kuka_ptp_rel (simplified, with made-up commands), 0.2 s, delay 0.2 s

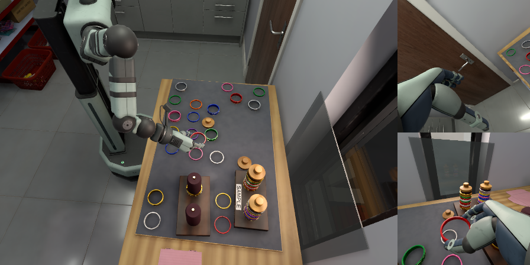R joints 143 41 -70 104 -68 15 13, 391 -572 170, 61 40 -68, 56 -83 1, 36, tips 14 6 105, 12 72 105, 5 38 53, -9 36 47. L joints 154 2 64 78 72 -31 -16, 499 9 432, 0 0 -100, -100 0 0, 81, tips 13 10 103, 18 -89 104, 3 -89 105, -11 -90 102. Torso joints 762. Base. Camera 312 -1023 893, 11 55 -83, 98 -18 1

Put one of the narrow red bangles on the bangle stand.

R: PTP_REL {A1 1.18, A2 5.58, A3 -1.83, A4 -11.06, A5 1.47, A6 -3.28, A7 6.20}
R: GRIP(20.5)
